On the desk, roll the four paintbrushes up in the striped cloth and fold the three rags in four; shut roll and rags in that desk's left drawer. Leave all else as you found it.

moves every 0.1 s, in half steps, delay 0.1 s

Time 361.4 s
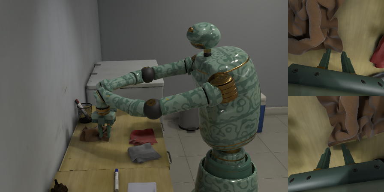C520 R446684642500600500400500493033e503625687 L447684605500600499598499482030e508632567

hold
hold
hold
R500502496 L501502502
R499506491 L500508504
R501510490 L499510506
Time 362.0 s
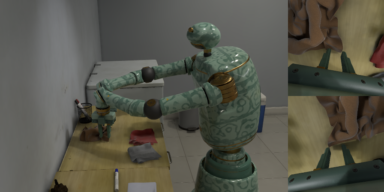C520 R446684642500600500400500493033e503626687 L447684605500600499598500482030e508632566

R500510493 L500510504
R501508494 L502508503500500500497
R502506496 L501508502
R502504499 L500508500
R500504500 L500508500
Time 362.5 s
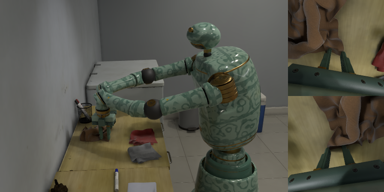C520 R446686640500600500400500493033e503627684 L446687606500600499598499482027e508633568

hold
R502500499
hold
hold
hold
R501500502 L503502501
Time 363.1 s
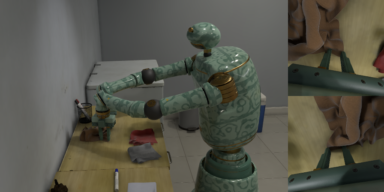C520 R446687639500600500400500493033e503627684 L446688606500600499598499482027e508633569

R501504502 L503504501
R500506500 L500504500
R502504499 L500504500
R502504499 L502504499
R500506500
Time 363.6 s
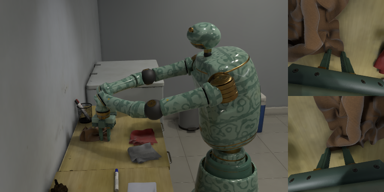C520 R446688640500600500400500493033e503628684 L446689606500600499598500482027e508633569

L500506500
R500504500502500499496 L500506500500500500497
hold
R500506500
hold
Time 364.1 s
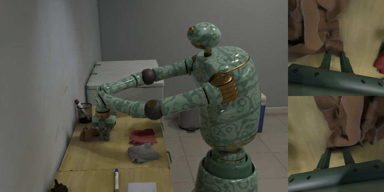C520 R446688640500600500400500493033e503628683 L446689606500600499598500482024e508634569

hold
R502504499
R502504499500500500496 L500504500500500500497
hold
L502506499
